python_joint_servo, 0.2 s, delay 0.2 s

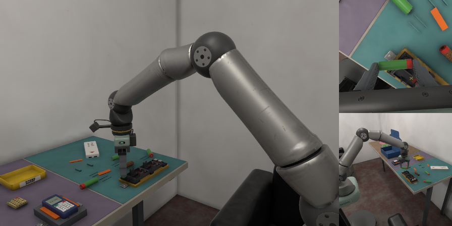R joints 1 37 -5 83 4 61 -51, 629 -39 65, 0 0 -100, 70 -71 0, 64. Torso joints 405. Base. Camera 60 512 436, 55 -80 -23, -82 -57 0
arm.servo_j([0.011, 0.648, -0.086, 1.440, 0.061, 1.056, -0.892])
arm.gripper.move(0.064)
torso.move(0.405)
base.move(0.000, 0.000, 0.000)

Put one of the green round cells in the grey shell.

arm.servo_j([-0.007, 0.678, -0.239, 1.412, 0.173, 1.072, -0.349])
arm.gripper.move(0.054)
